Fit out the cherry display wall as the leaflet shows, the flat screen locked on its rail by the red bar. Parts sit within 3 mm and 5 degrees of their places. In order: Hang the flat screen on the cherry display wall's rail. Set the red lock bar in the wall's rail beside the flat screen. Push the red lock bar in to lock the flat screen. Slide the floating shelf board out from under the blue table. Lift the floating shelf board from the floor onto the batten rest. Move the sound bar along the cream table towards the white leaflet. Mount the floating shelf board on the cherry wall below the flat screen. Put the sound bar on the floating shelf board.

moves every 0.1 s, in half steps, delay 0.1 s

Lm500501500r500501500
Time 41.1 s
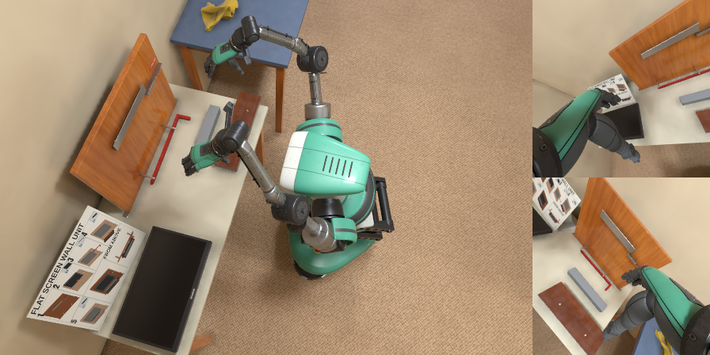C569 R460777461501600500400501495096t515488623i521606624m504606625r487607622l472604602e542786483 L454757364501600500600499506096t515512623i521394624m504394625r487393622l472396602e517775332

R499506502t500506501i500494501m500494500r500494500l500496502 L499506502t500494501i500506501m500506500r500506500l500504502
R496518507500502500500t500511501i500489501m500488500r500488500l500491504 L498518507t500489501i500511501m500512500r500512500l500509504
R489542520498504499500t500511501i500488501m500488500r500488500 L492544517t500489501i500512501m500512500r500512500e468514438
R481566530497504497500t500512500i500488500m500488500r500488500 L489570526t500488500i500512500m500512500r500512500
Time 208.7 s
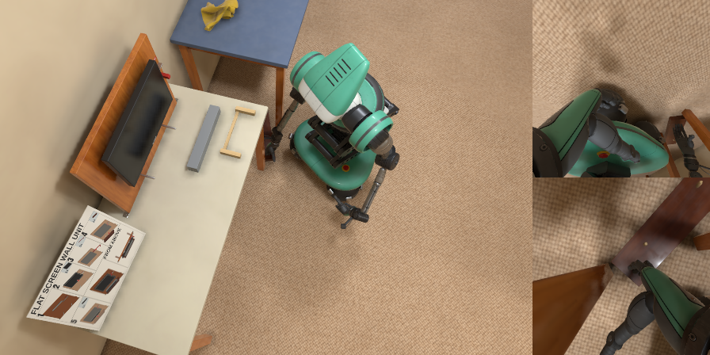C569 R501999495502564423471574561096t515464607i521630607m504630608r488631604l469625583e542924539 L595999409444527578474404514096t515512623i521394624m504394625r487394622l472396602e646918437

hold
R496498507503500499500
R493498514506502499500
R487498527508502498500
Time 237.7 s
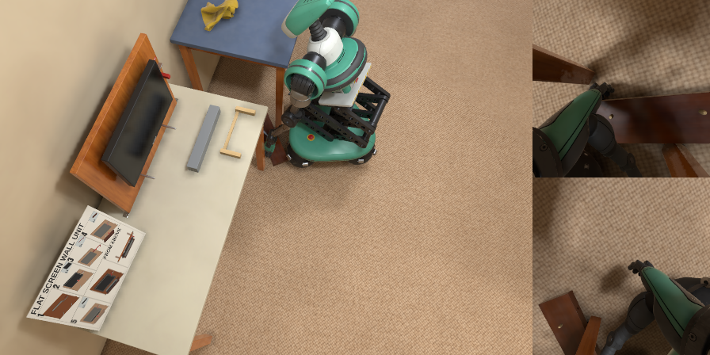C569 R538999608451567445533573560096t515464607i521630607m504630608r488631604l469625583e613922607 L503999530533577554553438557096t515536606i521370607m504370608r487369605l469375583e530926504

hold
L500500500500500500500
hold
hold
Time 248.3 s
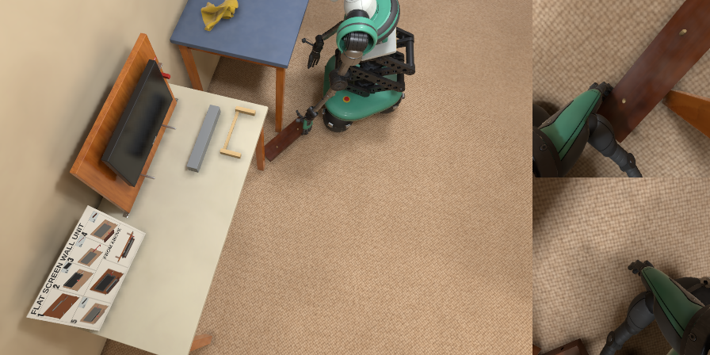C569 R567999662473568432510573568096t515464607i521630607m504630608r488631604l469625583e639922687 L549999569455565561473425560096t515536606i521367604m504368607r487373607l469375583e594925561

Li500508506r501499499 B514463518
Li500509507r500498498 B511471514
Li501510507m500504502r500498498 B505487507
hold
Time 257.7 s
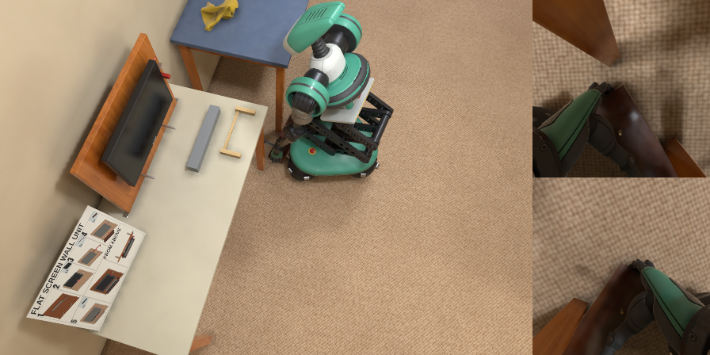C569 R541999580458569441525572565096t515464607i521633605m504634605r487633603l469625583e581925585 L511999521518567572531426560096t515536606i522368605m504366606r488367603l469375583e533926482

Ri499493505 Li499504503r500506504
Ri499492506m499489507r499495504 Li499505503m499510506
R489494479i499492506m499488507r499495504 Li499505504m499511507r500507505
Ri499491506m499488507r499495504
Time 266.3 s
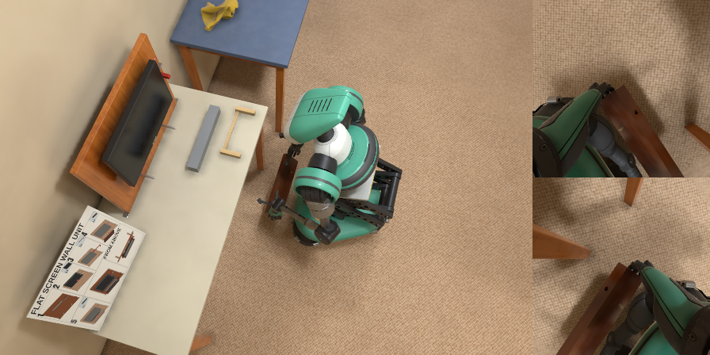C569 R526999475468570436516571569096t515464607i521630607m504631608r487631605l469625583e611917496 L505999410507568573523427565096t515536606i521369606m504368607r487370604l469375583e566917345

R491464474e500470474 L507464527e511470521
R491458474491502504500m500474508e498464475 L507458525510498498500e511462521
R491452474e499456477 L508452527i499507505m499529510e511456521
R492448473489500505500e499454477 L508448527e511452519
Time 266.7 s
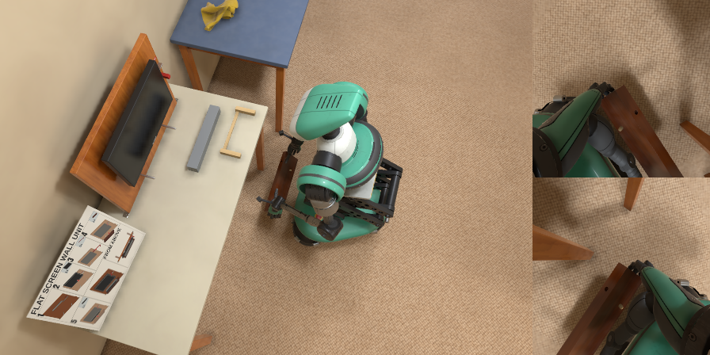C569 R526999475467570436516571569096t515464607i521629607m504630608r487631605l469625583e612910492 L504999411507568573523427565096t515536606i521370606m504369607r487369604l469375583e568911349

R492444473i499490506e501454478 L508442527510500498500e512452519
R492446473e499454478 L509446526e512454517
R492450473e497456479 L509450526512500497500e507454516
R494456472i499491506e495456483 L509456526m499529510e505454515
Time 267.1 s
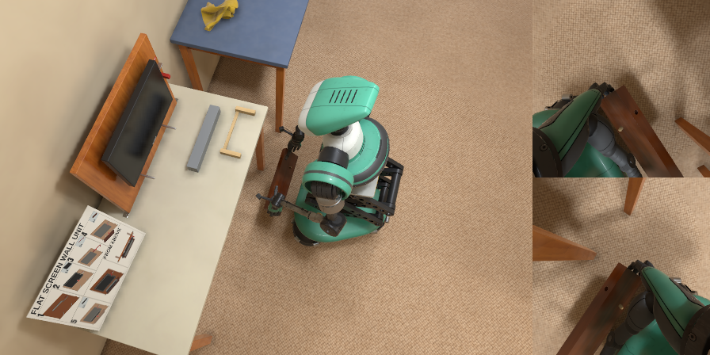C569 R525992476467569436515571569096t515464607i521629607m504630608r487631605l469625583e612900488 L504991411506568573523428565096t515536606i521370607m504369607r487369604l469375583e571901351

R494456472e495456483 L509456526e505454515
R492454473e495456483 L510456526e505454515
R492454473m500475509e495456483 L510454526e505454515
R492458473e494456485 L508456527e503456516
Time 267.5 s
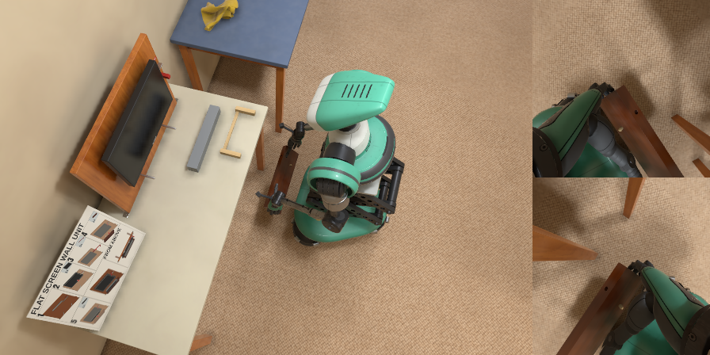C569 R525983476467569436515571569096t515464607i521629607m504630608r487631605l469625583e612891485 L504982411507567574523427564096t515536606i521370607m504369607r487369604l469375583e571891353

R494456472i499491505e495456485 L510456526i500508505e503456516
R494456472e495456485 L508456527e502456514
R494456472e493456485 L510456526e502456514
R492458473e492456486 L507458525510498498500e502456514
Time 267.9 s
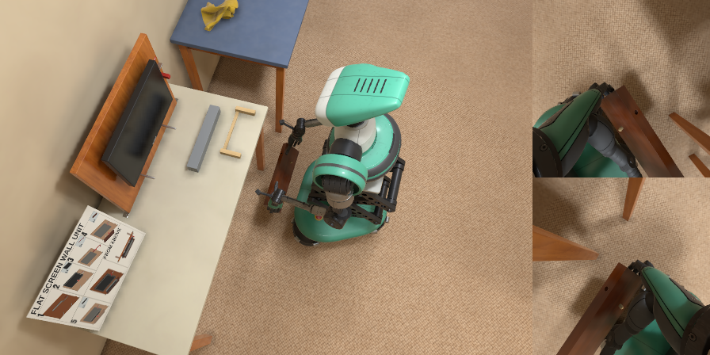C569 R525975476467569436515571569096t515464607i521629607m504630608r487631605l469625583e611881483 L504974411507567574523427564096t515536606i521370607m504369607r487369604l469375583e572881355

R492454473e493456485 L509454525e504456514
R492454473i500491505e493456485 L510454526i501507504e502456514
R494458472m501475509e493456485 L510456526e502456514
R492458473e492456488 L510458526e500456515
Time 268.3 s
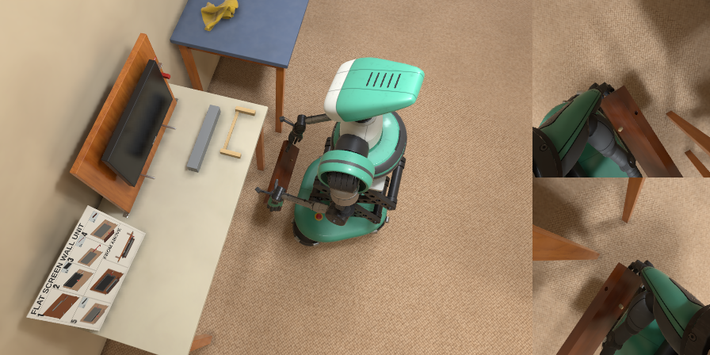C569 R525966476467569436515571569096t515464607i521629607m504630608r487631605l469625583e611872482 L504965411506567574523427565096t515536606i521370607m504369608r487369604l469375583e573872357

R492458473e492456488 L510458526e499456513
R492452473e494456487 L510454526m500529509e501456513
R494454472e495456485 L508452527e501456513
R494456472i499492505e493456485 L508454527e500456515
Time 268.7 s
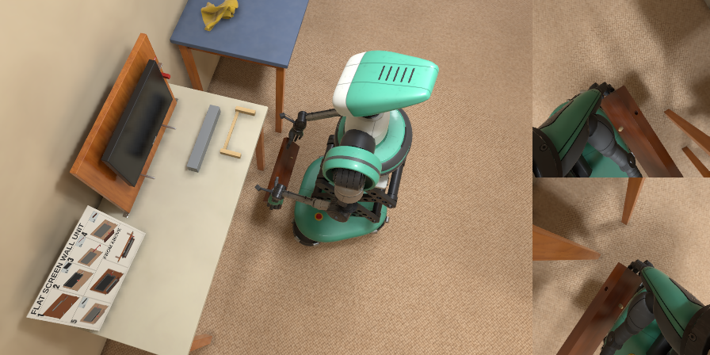C569 R525956475467569436515571569096t515464607i522629607m505631608r487631605l469625583e610862480 L504956411506567574523427565096t515536606i521371607m504369608r487369604l469375583e573862358

R494456472e494456487 L510454526e500456515
R492454473i498492505e492456488 L508454527e499456513
R492456473m499475509e492456488 L510458526i499507504e499456513
R492456473e492456488 L509456525m498529509e499456513
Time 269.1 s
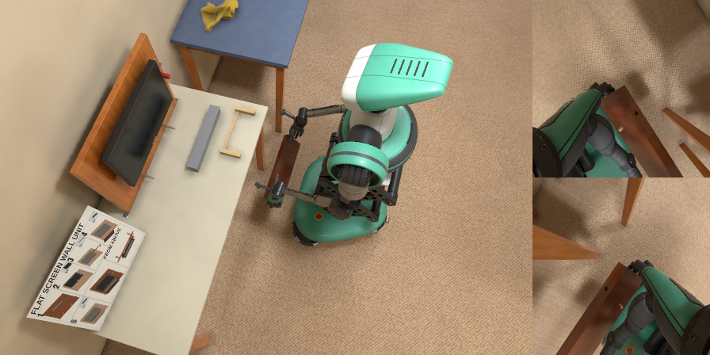C569 R526948475467569436515571569096t515464607i521630607m504631608r487631605l469625583e610853479 L504947411506567574523427565096t515536606i522371607m505369608r487369604l469375583e573853359

R492454473e492456488 L509454525509500496500i499506504e501456513
R492456473i499492506e492456488 L510456526e499456513
R494456472m500474509e492456488 L508456527e499456513
R492456473490500502500e492456488 L508456527e499456513
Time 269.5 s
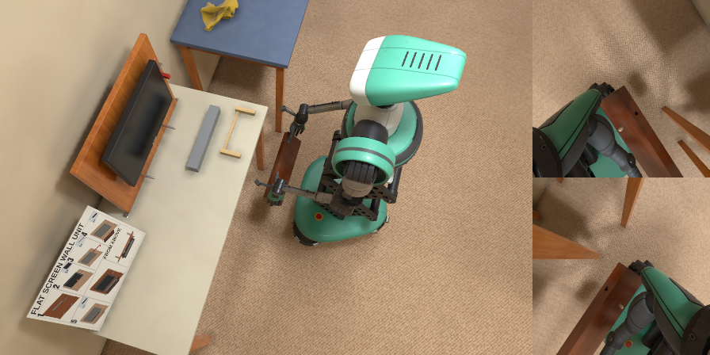C569 R526939475467569436515571569096t515464607i521630607m503631608r487631605l469625583e610843477 L505938410507568573523427565096t515536606i521371607m504370608r487369604l469375583e574844360

R492456473e492456486 L508454527e500456515
R492454473m501474509e492456486 L510454526m499528509e502456514
R492452473e494454487 L510454526m500528510e501454513
R494456472e492454488 L510456526e499454513
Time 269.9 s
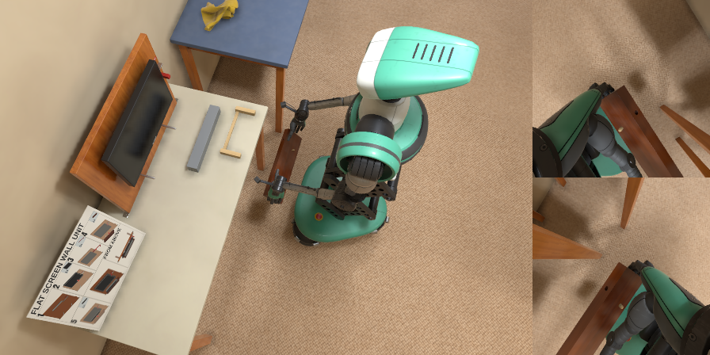C569 R526930475467569436515571569096t515464607i521630607m504631608r487631605l469625583e609834476 L505929410507568573523427565096t515536606i521371607m504370607r487369604l469375583e574834362

R492456473e491454489 L508454527e499454513
R492454473i499491505e492454486 L508454527e500454515
R492452473e492454486 L508452527509498496500i500506504m499528510e500454515
R494456472e490454487 L510454526e498454516
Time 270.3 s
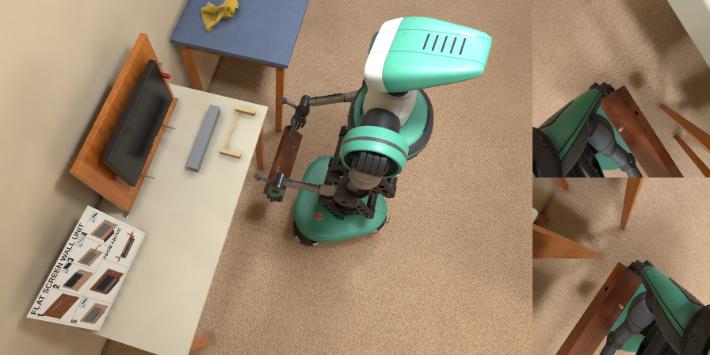C569 R526922475467569436515571569096t515464607i521630607m504631608r487631605l469625583e609824475 L505921410507568573523427565096t515536606i521370607m504369608r487369604l469375583e574824363

R492460473490500502500e485454487 L510460526e497454517
R490466474m500473509e482454489 L510468526e491454519
R490474474e484466490 L508474527e492464517
R492480473e490478487 L508480527e498478514
